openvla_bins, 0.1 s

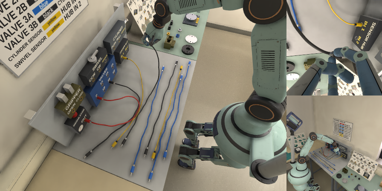R 33 -283 864, -24 28 93, -67 -74 5, 18, tips 0 28 101, 11 1 143, -11 1 143. Base. Camera 787, 1 -51 -86

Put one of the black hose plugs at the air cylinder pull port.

117 128 124 129 119 116 26 128 128 128 128 128 128 128 128 128 128 128 128
